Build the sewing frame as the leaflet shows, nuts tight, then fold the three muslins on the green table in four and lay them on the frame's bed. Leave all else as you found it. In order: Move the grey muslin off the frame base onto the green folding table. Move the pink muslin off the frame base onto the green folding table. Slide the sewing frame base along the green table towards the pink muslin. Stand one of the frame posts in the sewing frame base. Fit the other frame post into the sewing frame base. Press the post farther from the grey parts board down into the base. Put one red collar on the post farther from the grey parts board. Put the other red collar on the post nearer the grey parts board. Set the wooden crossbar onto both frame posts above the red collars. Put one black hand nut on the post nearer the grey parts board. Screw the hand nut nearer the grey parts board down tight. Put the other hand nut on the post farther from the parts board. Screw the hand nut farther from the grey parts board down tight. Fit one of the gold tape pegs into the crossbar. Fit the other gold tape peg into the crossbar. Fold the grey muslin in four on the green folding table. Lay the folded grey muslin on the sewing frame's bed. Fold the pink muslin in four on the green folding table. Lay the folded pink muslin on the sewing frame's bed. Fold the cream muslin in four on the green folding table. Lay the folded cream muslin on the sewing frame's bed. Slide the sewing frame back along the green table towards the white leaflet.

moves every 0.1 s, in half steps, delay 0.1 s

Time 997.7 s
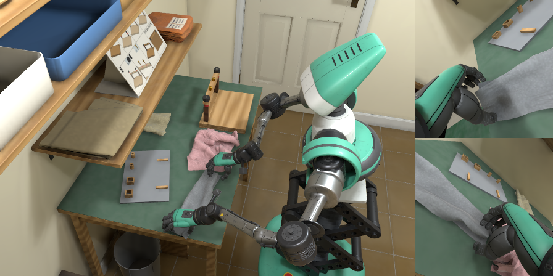C543 R512816536480598505406479526036t515521624i521573625m504572625r488573622l473574609e577777607 L474816470477597506594524475072t514496625i521409625m504409625r488409621l473410609e563741404

Ri500496500m500495500r500495500l500495500 Lt502502500i500501500r500502500l499498500
Rt500503500i500496500m500495500r500495500l500495500 Lt501497500i500504500m500502500r500506500l499502500
Rt500503500i500496500m500495500r500495500l500495500 Lt501491500i500506501m500503500
Rt500503500i500496500m500495500r500495500l500495500 Lt501488500i499507501m500504500r500505500l500503500
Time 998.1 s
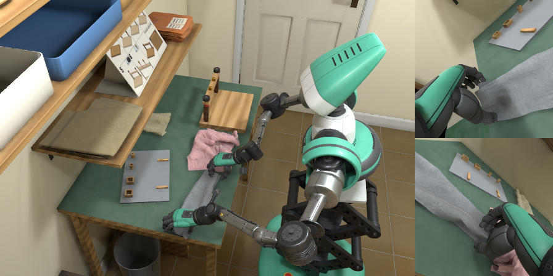C543 R512816536480598505406479526028t515524624i521568625m504566625r488566622l472567609e577777607 L474816470477597506594524475070t514496625i521411625m504410625r488412621l473411609e563741404

Rt499503500i500496500m500495500r500495500l500495500 Lt501491500i500505500r500503500l500502500
Rt499503500i500496500m500495500r500495500l500495500 Lt501494500m500503500r500504500l500503500
Rt500504500i500496500m500495500r500495500l500495500 Lm500503500r500505500l500505500
Rt500504500i500496500m500495500r500495500l500495500 Li500501500m500504500r500506500l500505500
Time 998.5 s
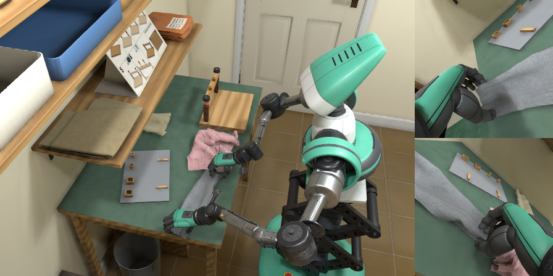C543 R512816536480598505406479526019t515527624i521563625m504560625r488560622l472561609e577777607 L474816470477597506594524475058t515490625i521418626m504414625r488417621l472415609e563741404

Rt500504500i500496500m500495500r500495500l500495500 Lt501499500l500504500
Rt500504500i500495500m500495500r500495500l500495500
Rt500504500i500495500m500495500r500495500l500495500 Li500501500m500501500r500502500l500502500
Rt500504500i500495500m500495500r500495500l500495500 Lm500501500l500502500
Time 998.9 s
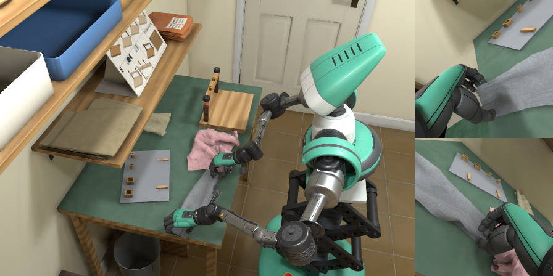C543 R512816536480598505406479526008t515532624i521558625m504554625r488554622l472555609e577777607 L474816470477597506594524475057t515490625i521418626m504417625r488422621l472420609e563741404

Rt500504500i500495500m500495500r500495500l501495500
Rt500504500i500495500m500495500r500495500 Lm500501500r500501500
Rt500504501i500495500 Li500501500l500501500
Rt500504500i500494499
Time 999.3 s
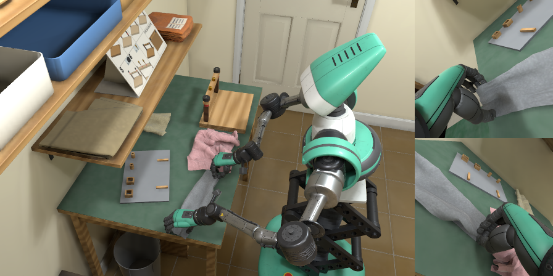C543 R512816536480598505406479526000t515537624i521552626m504548626r488548622l473549609e577777607 L474816470477597506594524475056t515490625i521419626m504418626r488423621l472422609e563741404

Rt500505500 Lr500501500
Rt500507500 Lm500501500
hold
Rt500508499
